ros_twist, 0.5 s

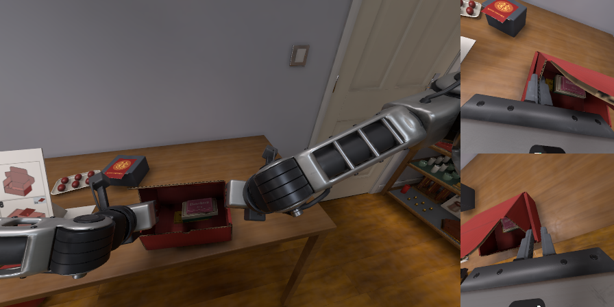R 395 -119 152, 58 7 -81, -18 -96 -20, 16. L 459 121 128, 78 -9 -62, -6 -100 7, 2. Base. Head -14 34. Camera 126 -22 492, 80 -20 -56, -25 -97 0

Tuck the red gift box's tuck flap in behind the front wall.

right_twist: {linear: {x: -0.019, y: -0.029, z: 0.043}, angular: {x: 1.11, y: 0.59, z: 0.00}}
right_gripper: {position: 0.016}
left_twist: {linear: {x: 0.000, y: 0.000, z: 0.000}, angular: {x: 0.00, y: 0.00, z: 0.00}}
left_gripper: {position: 0.000}
cmd_vel: {linear: {x: 0.000, y: 0.000}, angular: {z: 0.000}}
head: {pan: 0.00, tilt: 0.00}
